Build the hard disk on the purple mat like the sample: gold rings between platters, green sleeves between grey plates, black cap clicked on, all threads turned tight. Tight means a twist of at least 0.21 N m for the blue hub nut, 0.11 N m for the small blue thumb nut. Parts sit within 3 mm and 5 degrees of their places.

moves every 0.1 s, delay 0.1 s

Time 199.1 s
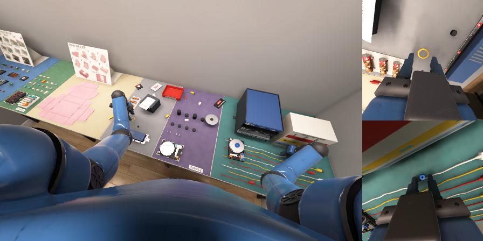C558 R671702307508599513585500447028e595641260 L402699382500600500481500402046e428633307

R502497503489500507500
R501499502493500504500
hold
hold
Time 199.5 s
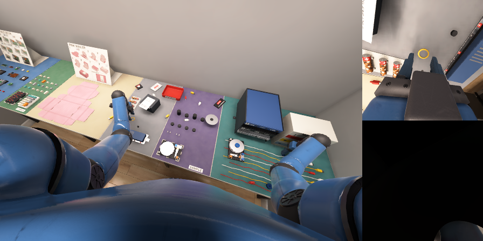C558 R672701308501600500585499447028e603633267 L401699382500600500481500402046e428633307

hold
hold
hold
R501504500500499501500
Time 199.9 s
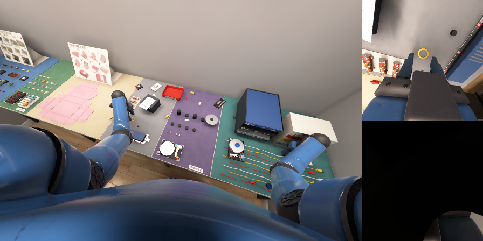C558 R672701308501600500585499447028e603633267 L402699382500600500481500402046e428633307

R501509500
R500510499
R499509499
R499506499
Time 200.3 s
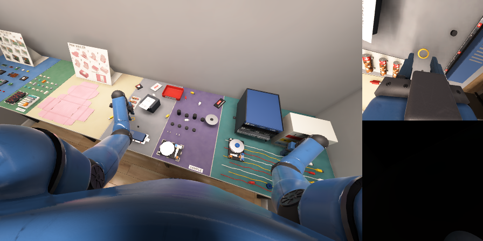C558 R672704308500600500585500448028e604632267 L402699382500600500481500402046e428633307

R500502500
hold
R500499500500500500480
hold
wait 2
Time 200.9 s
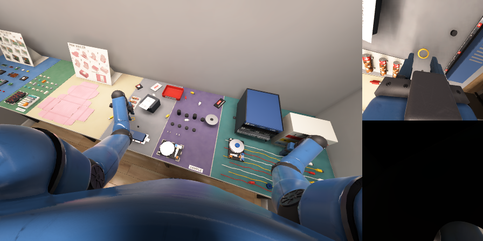C558 R672705308500600500585500448028e604632268 L402699382500600500481500402046e428633307

hold
hold
hold
hold
R500489500
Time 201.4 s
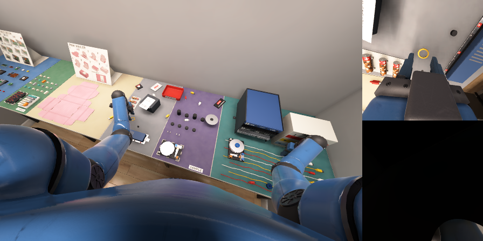C558 R672705308500600500585500448014e604632268 L402699382500600500481500402046e428633307

R497478500500499500500
R486472501500494500500
R474471502500488501500
R463478503500484501500
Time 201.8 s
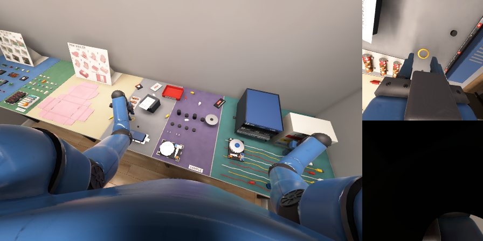C558 R669698308500600500587500451014e601635266 L401699382500600500481500402046e428633307

R456487503500482500500
R452495503500482500500
R451499503500482501500
R451500504500481501500
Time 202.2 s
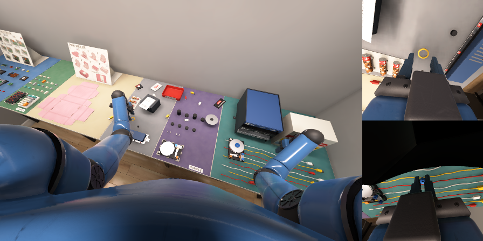C558 R652691309501600500597500474014e588643262 L402699382500600500481500402046e428633307

R452500504499481501500
R453500503499482501500
R453501503500482501500
R452501503500482500500
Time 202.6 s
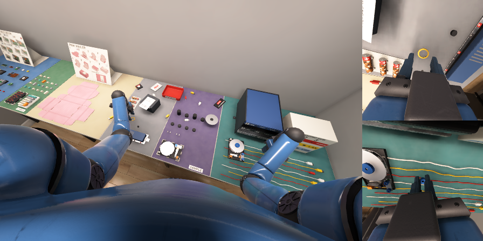C558 R631691311500600500600500502014e574649257 L402699382500600500481500402046e428633307

R452500503500482500500
R453500503500481501500
R453500504500481501500
R453500504500482501500
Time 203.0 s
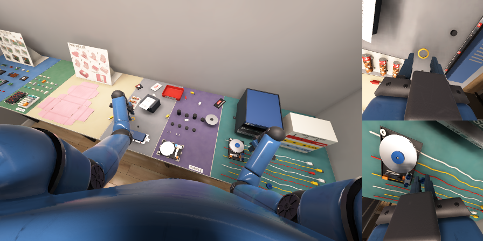C558 R610691312500600499595500530014e564652251 L402699382500600500481500402046e428633307

R453500503500482501500
R453500503501482501500
R452500504501482500500
R453500504500482500500
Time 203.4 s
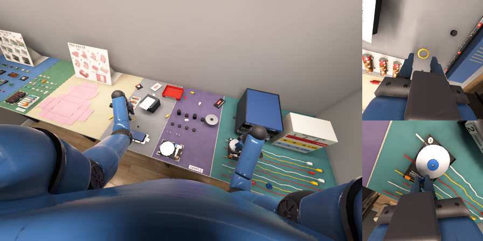C558 R589691314500600500583500555014e557653244 L402699382500600500481500402046e428633307

R453500503500482501500
R453500504500482501500
R453500504500482501500
R453500504500482501500
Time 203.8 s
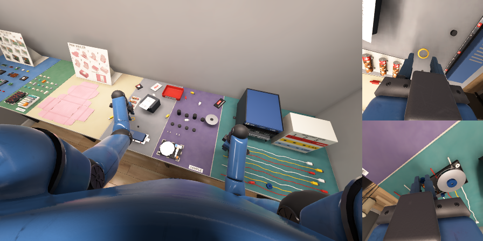C558 R565691316501600500562500578014e554653240 L402699382500600500481500402046e428633307

R452500504500482501500
R452500504500482501500
R453500504500482501500
R453500505500482501500
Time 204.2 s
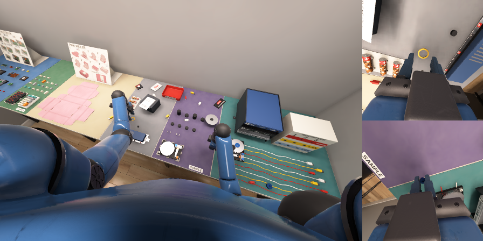C558 R547691317500600500542500591014e554653241 L402699382500600500481500402046e428633307

R452499505500482501500
R452499504500481501500
R452500504500481500500
R452501505500482500500
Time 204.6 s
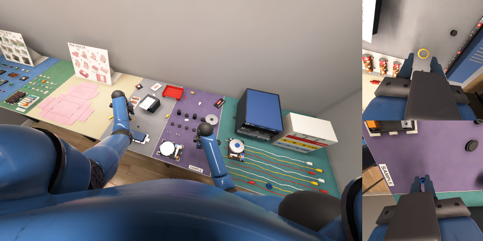C558 R526691319500600499515500599014e551653246 L402699382500600500481500402046e428633307

R453502505500483501500
R456506504500483501500
R461510503500484501500
R474513502500490501500
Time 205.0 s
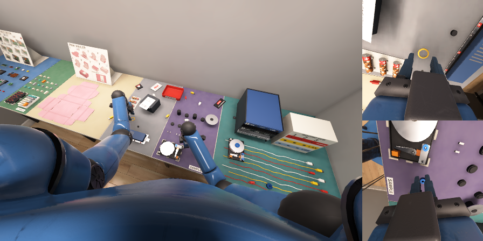C558 R506692320501600499488501599014e545652253 L402699382500600500481500402046e428633307

R488513501
R497509501
hold
hold
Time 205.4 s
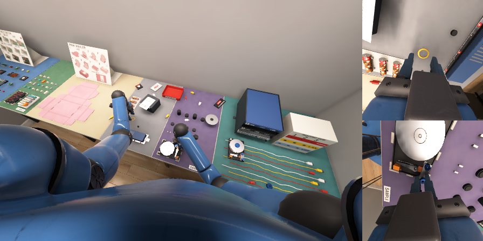C558 R499698321500600499479501598014e543651255 L402699382500600500481500402046e428633307

hold
hold
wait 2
R500500499
R500502498501500500500
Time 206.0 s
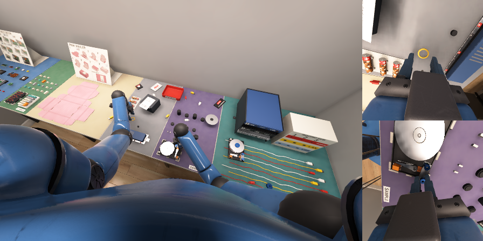C558 R499698321500600499479501598014e543651255 L402699382500600500481500402046e428633307

R500505499
R500507499
R500505500
hold
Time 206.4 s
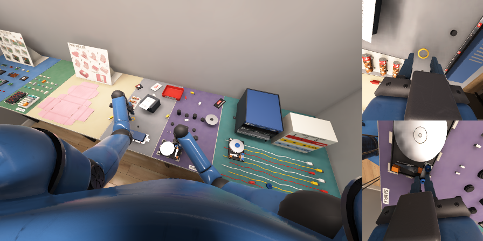C558 R499700321500600500479500598014e543651255 L402699382500600500481500402046e428633307

hold
R500501500500523500500
R500501500500546500500
R500501500500554500500
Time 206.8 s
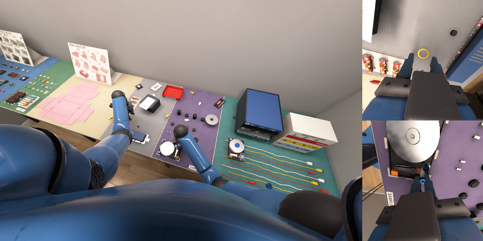C558 R499700321500600500502500600014e543651255 L402699382500600500481500402046e428633307

R500501499500554500500
R500501499500555500500
R500501499500555500500
R500501499500555500500
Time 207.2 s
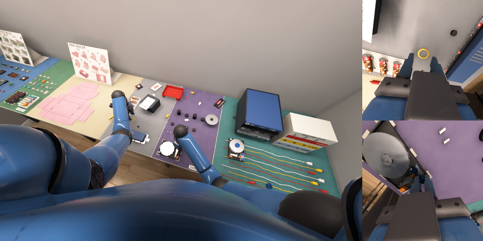C558 R499700321500600500581500559014e543651255 L402699382500600500481500402046e428633307

R500501499500555500500
R500500499500555500500
R500500499500555500500
R500500499500555500500
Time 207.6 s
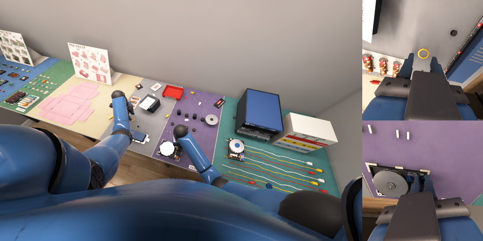C558 R499700321500600500600500491014e543651255 L402699382500600500481500402046e428633307

R500500499500555500500
R500500499500555500500
R500500499500554500500
R500500499500554501500
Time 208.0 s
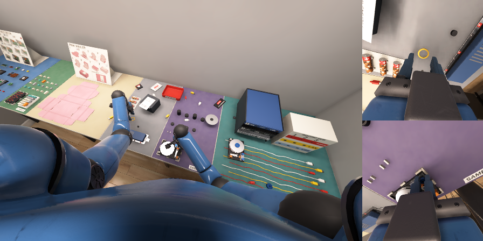C558 R499700321500600500552500415014e543651255 L402699382500600500481500402046e428633307

R499500499500555501500
R499500499500554500500
R500500500500554500500
R500500500500555500500
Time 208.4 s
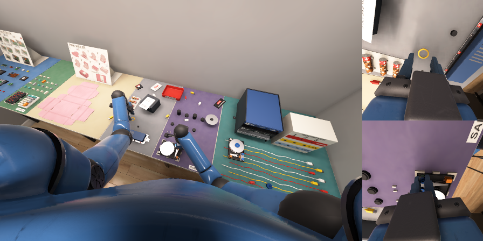C558 R499700321500600500473500404014e543651255 L401699382500600500481500402046e428633307

R500500500500551500510
R500500500500531500505
R500500500500511500500
hold
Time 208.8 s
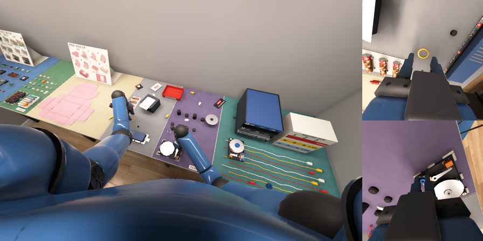C558 R499700321499600500431500428024e543651255 L402699382500600500481500402046e428633307

R500500500500496500500
R499500500500476500500
R500500500500455500500
R500499499500446500500
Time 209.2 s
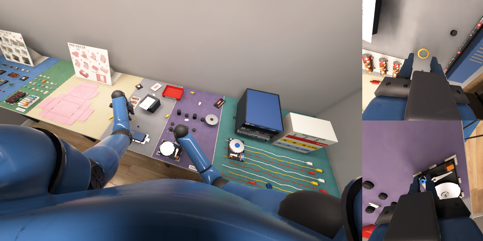C558 R499700321500600500450500413019e543651255 L402699382500600500481500402046e428633307

R500499499500445500500
R500500500500444500500
R500500500500444500500
R500500500500444500500
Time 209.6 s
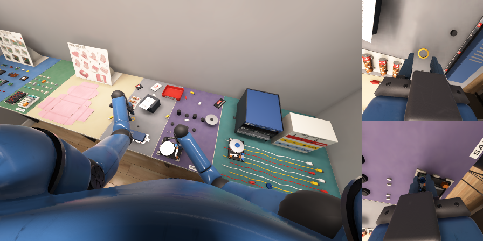C558 R499700321500600500531500405019e543651255 L402699382500600500481500402046e428633307

R500500500500444500500
R500500500500444500500
R500499500500444500500
R500499500500444500500
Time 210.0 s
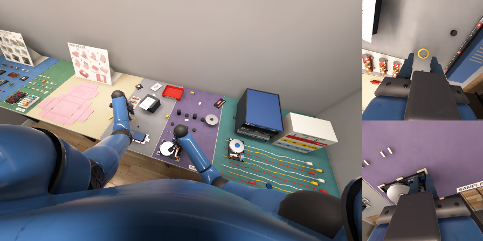C558 R499700321500600500592500461019e543651255 L402699382500600500481500402046e428633307

R500500500500444500500
R501500499500444500500
R501500499500444500500
R500500500500444500500
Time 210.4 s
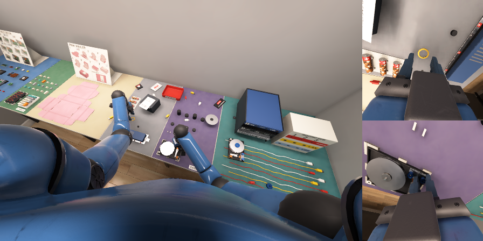C558 R499700321500600500590500543019e543651255 L402699382500600500481500402046e428633307

R500500500500444500500
R500499500500444500500
R500500500500444500500
R500500500500444500500
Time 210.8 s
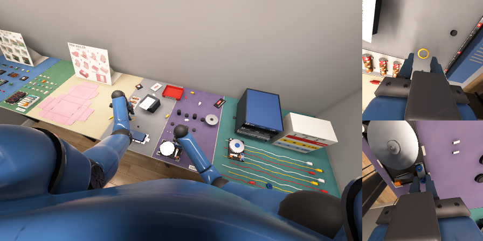C558 R499700321500600500518500598019e543651255 L402699382500600500481500402046e428633307

R500500500500444500500
R500499500500444500500
R500499500500444500500
R500500500500444500500
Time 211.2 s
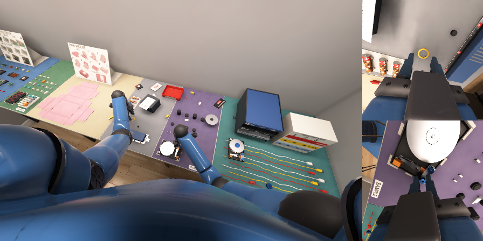C558 R499700321500600500438500578019e543651255 L402699382500600500481500402046e428633307

R500500499500444500500
R500500499500444500500
R500500500500448500489
R500500500500468500500
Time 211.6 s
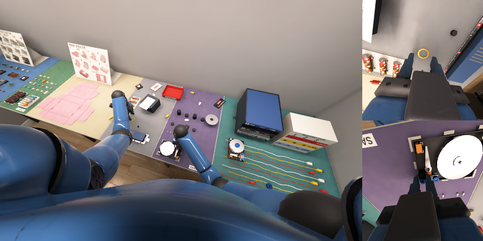C558 R499700321500600500401500517019e543651255 L402699382500600500481500402046e428633307

R500499500500489500500
hold
hold
hold
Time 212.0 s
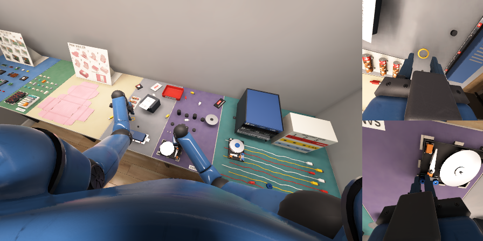C558 R499700321500600500400500498014e543651255 L402699382500600500481500402046e428633307

R500500500500504500500
R500500500500523500500
R500500500500544500500
R500500500500554500500
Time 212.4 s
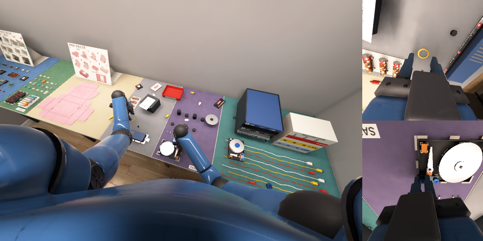C558 R499700321500600500402500522014e543651255 L402699382500600500481500402046e428633307

R500500500501556500500
R500500500501556500500
R500500500500556500500
R500500500500556500500
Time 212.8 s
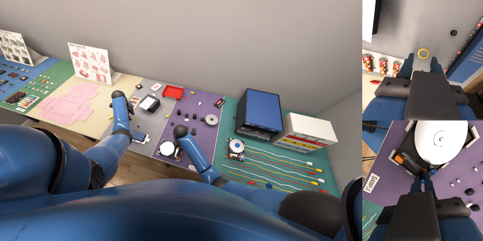C558 R499700321500600500461500592014e543651255 L402699382500600500481500402046e428633307

R500500500500556500500
R500500499500556500500
R500500499500556500500
R500499499500556500500
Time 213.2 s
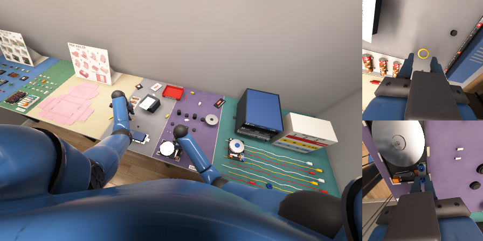C558 R499700321500600500543500590014e543651255 L402699382500600500481500402046e428633307

R500499499500556500500
R500499499500556500500
R500499499500556500500
R500499499500556500500
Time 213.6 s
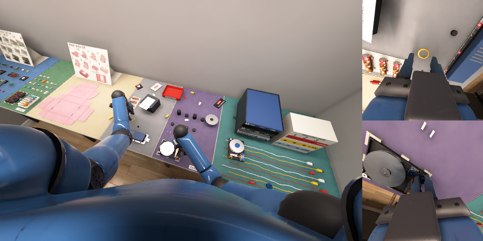C558 R499700321500600500593500538014e543651255 L402699382500600500481500402046e428633307

R500499499500556500500
R500499499500556500500
R500499499500556500500
R500499499500556500500
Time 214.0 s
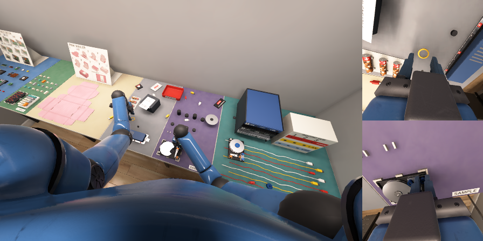C558 R499700321500600500590500456014e543651255 L402699382500600500481500402046e428633307

R500499499500556500500
R500499499500556500500
R500499499500556500500
R500499499500556500500
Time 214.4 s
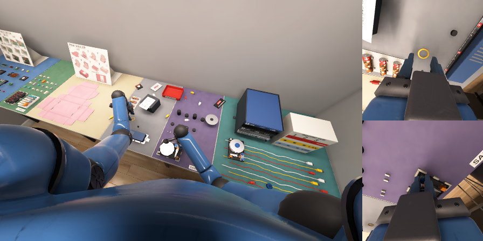C558 R499700321500600500526500403014e543651255 L402699382500600500481500402046e428633307

R500499499500556500500
R500499499500556500500
R500499500500552500510
R500499500500532500505
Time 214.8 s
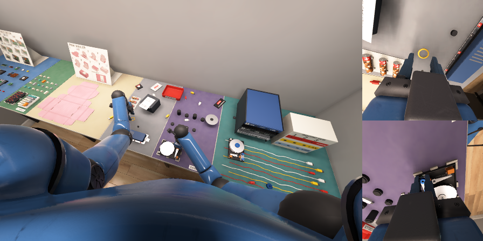C558 R499700321500600500438500421014e543651254 L402699382500600500481500402046e428633307

R500499500500511500500
hold
R500499500500500500500
hold
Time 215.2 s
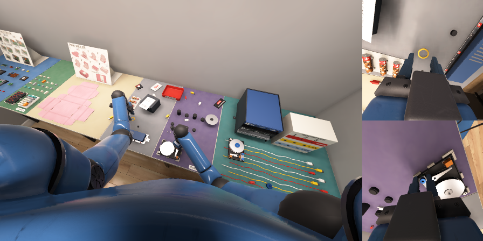C558 R499700321500600500431500428019e543651255 L402699382500600500481500402046e428633307

hold
hold
R500500499500476500500
R500500499500453500500
R500500500500445500500
